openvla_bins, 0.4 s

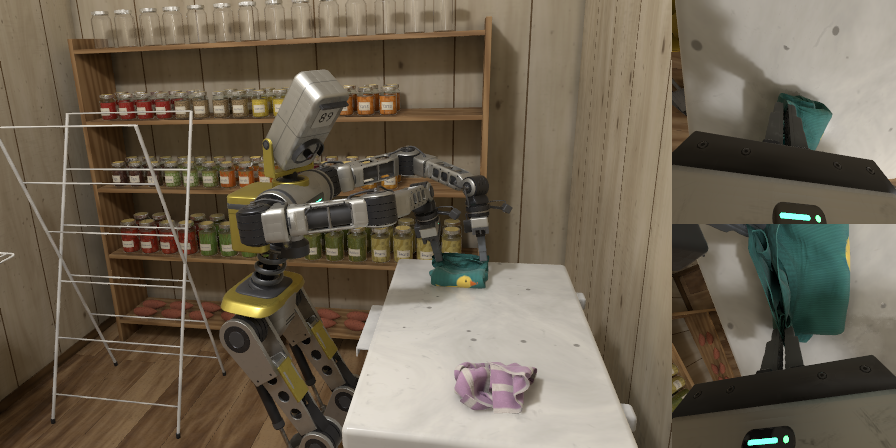R 306 95 1723, 31 88 36, -21 43 -88, 5. L 433 96 1701, 13 99 8, -22 11 -97, 5. Base. Camera 1535, -4 -95 -30

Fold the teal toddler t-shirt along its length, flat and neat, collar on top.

130 138 137 132 128 127 0 130 139 138 125 128 128 15 128 128 128
